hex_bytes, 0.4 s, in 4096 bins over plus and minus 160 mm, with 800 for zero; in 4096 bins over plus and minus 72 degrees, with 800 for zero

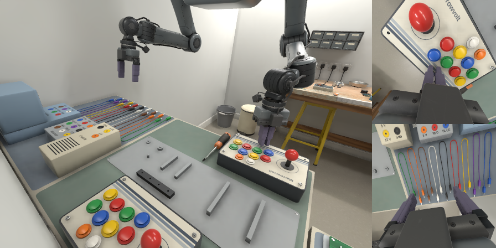R -263 195 798, -10 99 -13, -80 0 60, 94. L 287 327 495, 1 100 -7, -100 1 -3, 8. Base. Camera 400, 2 48 88, 100 -4 0

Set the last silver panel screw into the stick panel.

800800800800800800000A724B98127F29CC7F9FFF800800800
